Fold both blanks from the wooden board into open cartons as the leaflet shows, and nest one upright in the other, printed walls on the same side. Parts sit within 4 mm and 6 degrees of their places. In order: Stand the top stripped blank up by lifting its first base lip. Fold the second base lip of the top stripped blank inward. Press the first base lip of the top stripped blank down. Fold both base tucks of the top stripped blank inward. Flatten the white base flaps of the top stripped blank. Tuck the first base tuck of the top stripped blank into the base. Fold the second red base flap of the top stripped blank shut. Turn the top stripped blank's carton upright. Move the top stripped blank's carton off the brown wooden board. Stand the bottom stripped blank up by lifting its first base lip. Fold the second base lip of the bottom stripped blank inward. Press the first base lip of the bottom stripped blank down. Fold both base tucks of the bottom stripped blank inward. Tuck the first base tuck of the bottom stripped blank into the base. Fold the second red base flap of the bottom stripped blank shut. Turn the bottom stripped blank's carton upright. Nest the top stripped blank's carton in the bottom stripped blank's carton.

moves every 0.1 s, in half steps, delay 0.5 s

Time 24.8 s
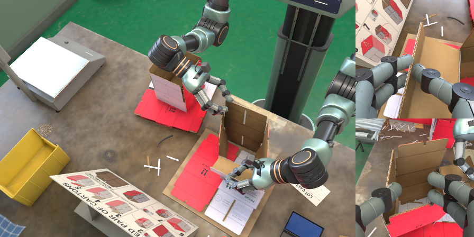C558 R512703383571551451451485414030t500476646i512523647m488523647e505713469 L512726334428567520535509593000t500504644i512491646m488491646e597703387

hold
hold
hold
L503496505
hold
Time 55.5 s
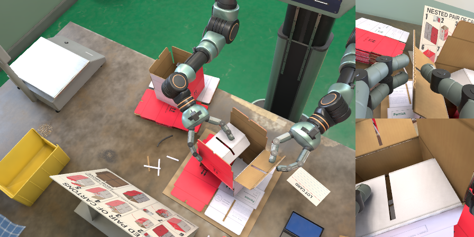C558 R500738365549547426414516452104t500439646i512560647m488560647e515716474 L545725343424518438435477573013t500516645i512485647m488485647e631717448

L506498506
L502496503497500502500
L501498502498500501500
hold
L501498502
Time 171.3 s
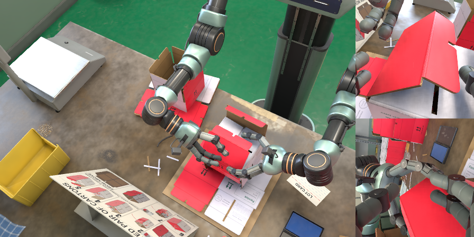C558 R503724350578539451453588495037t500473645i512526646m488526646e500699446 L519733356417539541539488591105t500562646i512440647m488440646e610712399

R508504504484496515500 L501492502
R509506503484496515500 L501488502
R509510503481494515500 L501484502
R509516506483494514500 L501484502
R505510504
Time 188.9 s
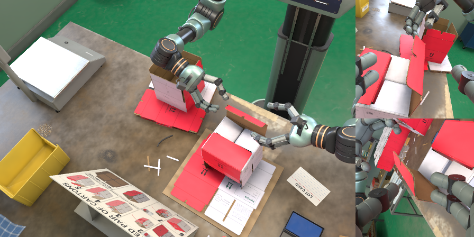C558 R507715394570538439442580484037t500472646i512526646m488526646e503716496 L537708370424536554550480584088t500553646i512448647m488448647e625714399

R548554438523512477500 L495508532502506499500
R526532459514508488500 L496506519
R508508490
R501498504500500500500
hold
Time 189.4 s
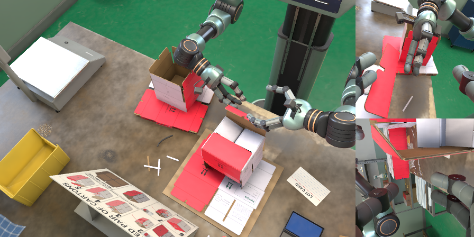C558 R524726397569536437475593526037t500472646i512526646m488527646e525719500 L536705383430535562557475579090t500554646i512448647m488447646e619716407

hold
R499498498 L499508498
R498498497 L495516492
R497496495507504493500 L490514485
R497494495516508487500 L486508483
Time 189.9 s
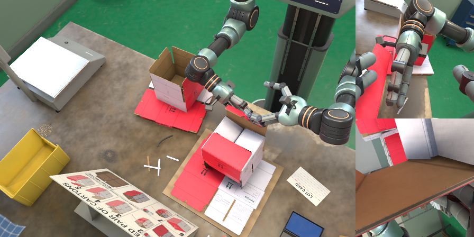C558 R530734389569536437487592538037t500472646i512526646m488527646e535719491 L535707387431535564559474577090t500554646i512448647m488447646e616717411

R496494493518510483500 L485508481
R496494493520510482500 L485510481
R496496493520510482500 L486512483
R496496493520510482500 L486514483
R496498493520510482500 L487516484
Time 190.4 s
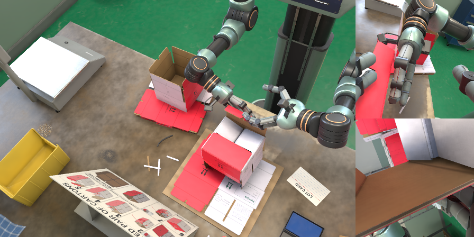C558 R529734388569536437489591540037t500472646i512526646m488527646e534719490 L534709385431535564559475577090t500554646i512448647m488447646e615717410

R496498493520510482500 L488518486
R496500491520512482500 L488518486
R496502491520512482500 L490518488
R496502493516508485500t500499500 L491510489
R497502495512506490500 L491500489
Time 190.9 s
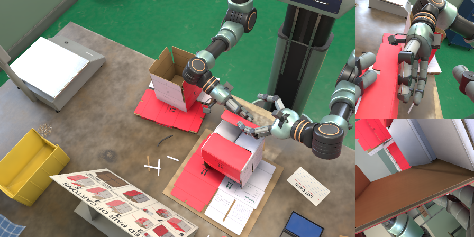C558 R528733385569536437508582556037t500472646i512526646m488527646e532719488 L530713379432535564559474577090t500554646i512448647m488447646e612715406

R498502497511506491500 L490498488
R499500498509504492500 L488502486
R499500498506502494500 L489506483
R499500498503502498500 L490510485
R500500500502502499500 L493514490
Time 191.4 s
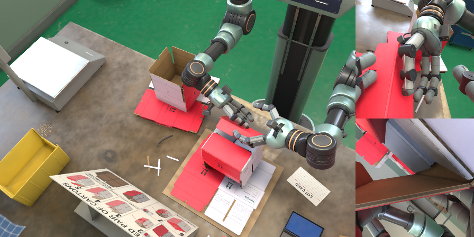C558 R527733383569536437526568568037t500472646i512526646m488527646e531719485 L526718375432535564559474577090t500554646i512448647m488447646e609714403

L496514498
Ri500501500 L499508503
L501502502
hold
hold
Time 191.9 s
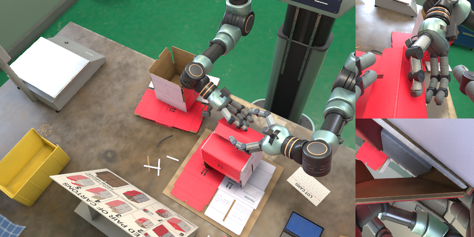C558 R526734382569536437533561572038t500472646i512526646m488527646e530719484 L523719371432535564559474577090t500554646i512448647m488447646e607712399

hold
hold
Rt500501500
hold
R504498502
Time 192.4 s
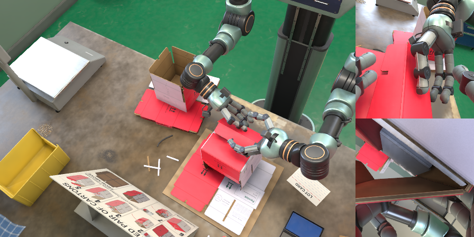C558 R526734382569536437534561572039t500471646i512527646m488527646e530719484 L522721370431535564559475577090t500554646i512448647m488447646e606711399

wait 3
L503502505500498500500
L506508506
L505510504498498501500
L502510503
L503508505
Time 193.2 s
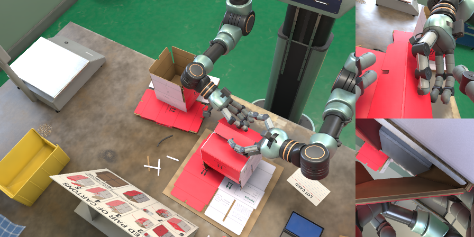C558 R526734382569536437533561572038t500472646i512527646m488527646e530719484 L523721370431535564559475577090t500554646i512448647m488447646e606711399

L504508507
L504508507
Rt500499500 L504510507
L504508507
L504506507
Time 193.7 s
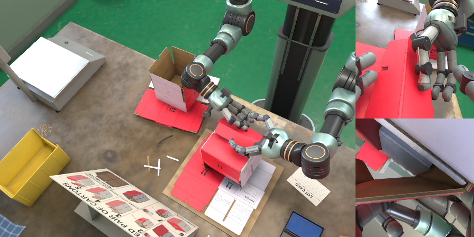C558 R526734382569536437533561572038t500472646i512527646m488527646e530719484 L523724371430535563557475578090t500554646i512448647m488447646e608712400

L503502505
L502500503
hold
hold
L503500505502500499500
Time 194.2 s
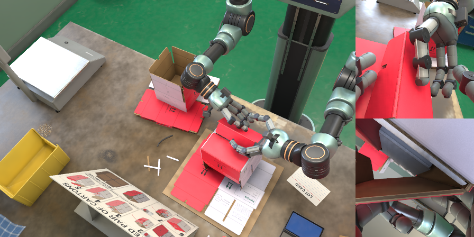C558 R526734382569536437533561572038t500472646i512527646m488527646e530719484 L524727372430535563558475578090t500554646i512448647m488447646e609713401

L504500507
L504500507
R501500502502500499500 L504502507
L504502507
R500498500502502499500t500501500 L504500507
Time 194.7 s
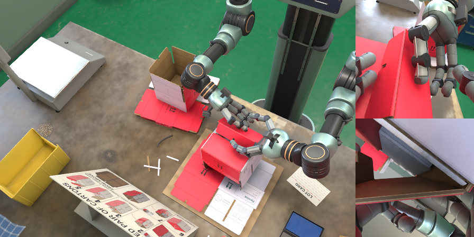C558 R526734382569536437533561572039t500472646i512527646m488527646e530719484 L524727372430535563557475578090t500554646i512448647m488447646e609713402

R500498500503502498500 L504500507m500501501
R501500502505502497500 L504500507
R501500502504502495500
R500500500502502496500 L502498503m500502500
R500498500503502498500
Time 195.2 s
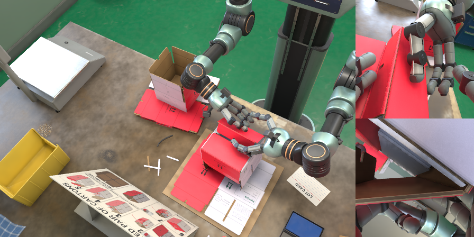C558 R526734382569536437534560572039t500471646i512527646m488527646e530719484 L525728373431535563557474578090t500554646i512448647m488446646e610714403

R500498500503502498500 Lm500502500
hold
R501498502502500499500
hold
Rt500499499
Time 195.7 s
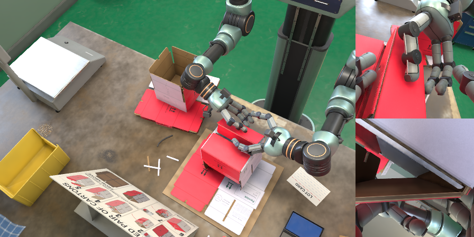C558 R526734381569536437537557573038t500472646i512527646m488527646e530719484 L526728374431535563557474578090t500554646i512448647m488446647e610714404

hold
R501500502502502499500
R500500500504504495500 Lm500502500
R500500500504502495500t500500501
R501500502505502497500 Lm500502499
R501500502505502497500
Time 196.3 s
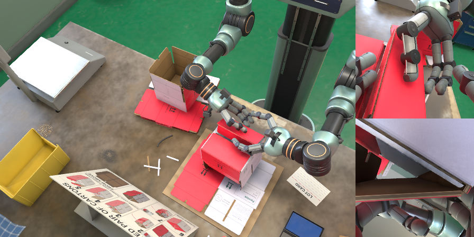C558 R526734381569536438539555574038t500472645i512527646m488527646e530719484 L526728374431535563557474578090t500554646i512448647m488447647e610714404

hold
R500500500502500499500 L501498502m500501500
R500500500502502499500 L497498499
R501500502503502498500
R501500502505502497500 L499498498m500500501
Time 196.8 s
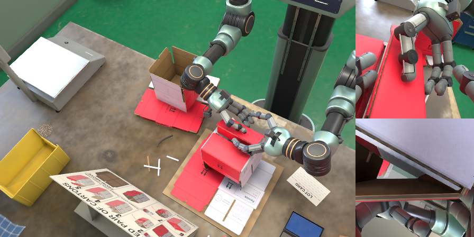C558 R526735381569536437542551575038t500472645i512527646m488527646e530719483 L526728374431535563557474578090t500554646i512448647m488448647e610714404

R500500500506502494500 L499498498
R500500500507504493500 L499498498
R500500500510506493500 L499498498
R500502500510506493500
R500502500508502495500
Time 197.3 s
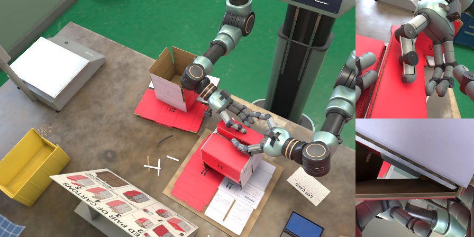C558 R526735381569536437544549576039t500472646i512527646m488527646e530719483 L526728374431535563557474578089t500554646i512448647m488448646e610714403

hold
hold
hold
R499506503493498507500t500501500
R498506504485494514500
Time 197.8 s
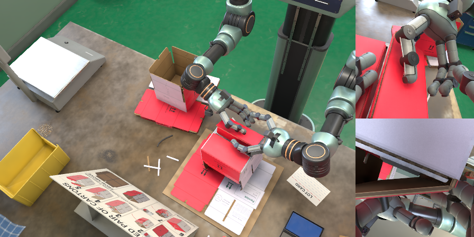C558 R526734380569536437549541577039t500472646i512527646m488527646e530719483 L525728373431535563557474578090t500554646i512448647m488447647e609714403

R498504504489494512500
R499500503494496506500
R501498502497498502500
R501498502497498502500
Rt500501499
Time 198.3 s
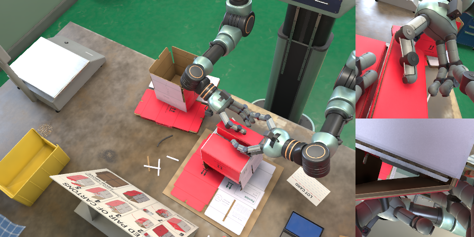C558 R526734380569536437548542577039t500472646i512527646m488527646e530719483 L525728373431535563557474578090t500554646i512448647m488447647e609714403

hold
Rt500499500
Rt500499500
hold
R501498502503502498500
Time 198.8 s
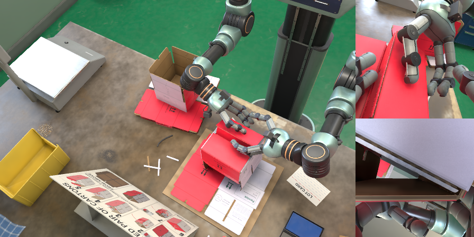C558 R526735380569536437542550575038t500472646i512527646m488527646e530719483 L525728373431535563557474578090t500554646i512448647m488447647e610714403

R501498502508504495500
R503500501509504492500 L500498500
R503500501509506492500 L497498499
R500498500511506491500 L495496496
R500498500511504491500 L497496495
R500500500511504491500 L496496493
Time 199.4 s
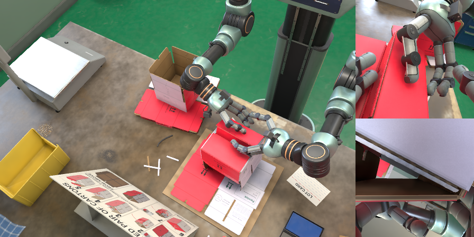C558 R526735380569536437543550576038t500472645i512527646m488527646e530719483 L525728373431535563557474578090t500554646i512448647m488447647e610714403

R500502500511506491500t500500501 L496496493
L496496498
hold
hold
hold
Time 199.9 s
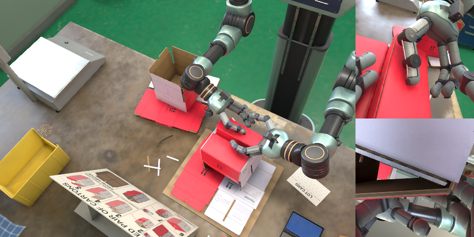C558 R526734380569536437550539578038t500472645i512527646m488527646e530719483 L524728372431535563557474578090t500554646i512448647m488447647e609713402

hold
R499506503t500499500
R498508501 L501498502
R498510501
R498510501
R498510501
hold
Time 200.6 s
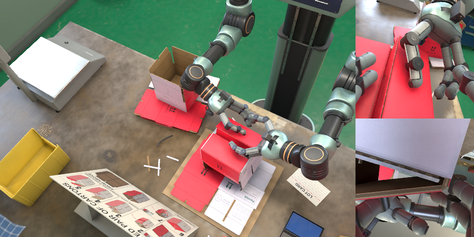C558 R526734380569535437553534578038t500472646i512527646m488527646e530719483 L524727371431535563557474578090t500554646i512448647m488447647e608713401

hold
hold
R501506502
R500508500
R498510501t500501499
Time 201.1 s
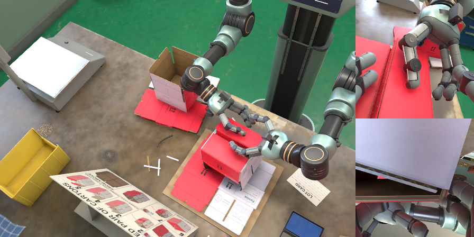C558 R526735380569535437553534578039t500471646i512527646m488527646e530719483 L524727371431535563557474578090t500554646i512448647m488447647e608713401

R498510501
R501508502
R501504502t500501500
R501504502
hold
hold
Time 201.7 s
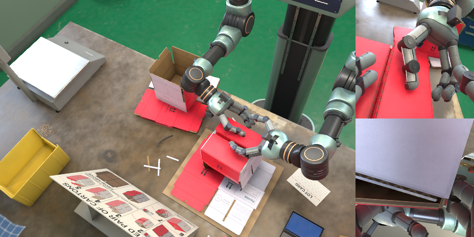C558 R526736380569536437553534578039t500471646i512527646m488527646e530719483 L524727371431535563557474578090t500554646i512448647m488447647e608713401

R501500502t500502500
hold
hold
hold
R504490507t500502500i500499500m500499500 L511492495t500498500i500501500m500501500
